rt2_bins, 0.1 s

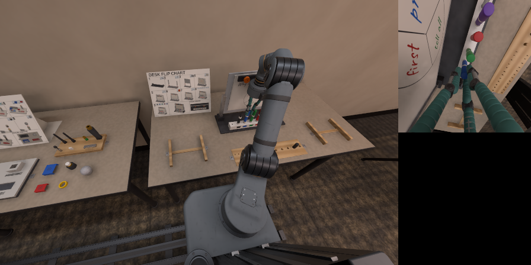R 562 -250 145, 1 1 -100, -50 -87 -1, 18. Base. Camera 15 155 734, 60 -11 -79, -17 -98 0

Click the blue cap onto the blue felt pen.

0 128 128 128 128 128 128 254 128 128 128
